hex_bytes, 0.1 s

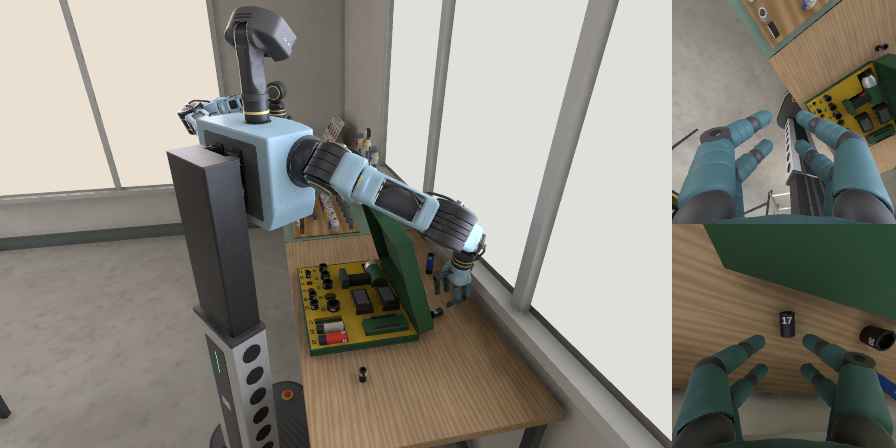R 346 721 922, -11 98 15, -43 -18 88, 38, tips 18 -27 131, 19 27 131, -19 27 131, -19 -27 131. L -209 375 1320, 0 100 0, 90 0 -43, 24, tips 19 20 131, 19 -20 131, -19 -20 131, -19 20 131. Base. Camera 812, 0 45 89, 100 1 0

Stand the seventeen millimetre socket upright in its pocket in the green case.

7FE7FD865800800800A94800800800800800800800800800800800800800800800800800800C8D800800800800800800800800800800800800800800800
